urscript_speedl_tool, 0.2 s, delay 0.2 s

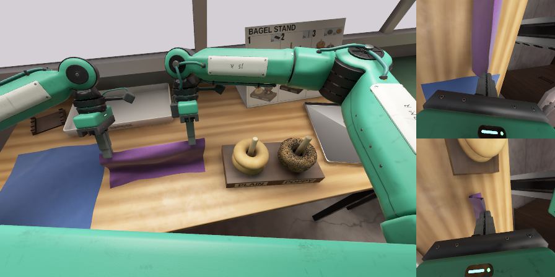R -47 422 313, 7 87 -48, 14 -49 -86, 2. L -278 422 268, 8 87 -49, 14 -49 -86, 2. Base. Camera 539, 0 80 60, 100 0 0

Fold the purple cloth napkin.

speedl(in_tool([0.004, -0.181, 0.050, -0.20, 0.02, 0.02]), a=5) # right
rq_move(255) # right
speedl(in_tool([-0.002, -0.182, 0.048, -0.18, -0.02, -0.01]), a=5) # left
rq_move(255) # left
set_base([0.000, 0.000, 0.00])
